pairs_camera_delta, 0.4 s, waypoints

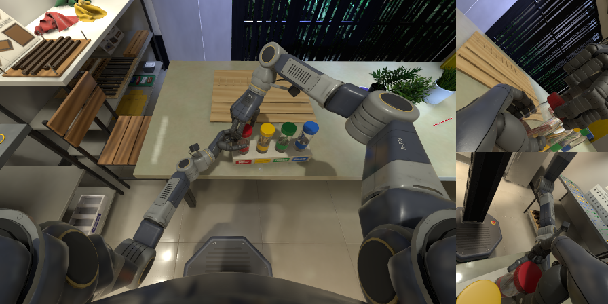R 61 -79 626, -1 54 84, -70 59 -39, 60, tips 15 9 125, 24 84 125, 6 84 125, -10 41 66, -21 39 60. L 57 -49 681, 100 -4 3, 5 85 -52, 41, tips 16 -17 124, 21 -73 126, 5 -73 125, -12 -74 121, -27 -68 109. Base. Head 0 57. Camera 670, 0 -54 -84

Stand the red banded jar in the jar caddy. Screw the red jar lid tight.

R: position x=+0 y=-1 z=+1 rotation rx=+0.5 ry=+0.9 rz=+0.4 grip=-8 thumb thumb_x=+0 thumb_y=+4 thumb_z=+0 index index_x=+0 index_y=-5 index_z=+0 middle middle_x=+0 middle_y=-5 middle_z=+0 ring ring_x=+0 ring_y=+0 ring_z=-1 little little_x=+0 little_y=+0 little_z=-1 | L: position x=+0 y=+1 z=+2 rotation rx=-0.2 ry=-0.2 rz=+0.0 grip=-15 thumb thumb_x=+1 thumb_y=-40 thumb_z=-14 index index_x=-1 index_y=+20 index_z=-6 middle middle_x=+0 middle_y=+13 middle_z=-4 ring ring_x=+0 ring_y=+3 ring_z=-1 little little_x=+0 little_y=+1 little_z=+0 | base forward=+0 left=+0 turn_left=+0.0 | head pan=+0.0 tilt=-0.1
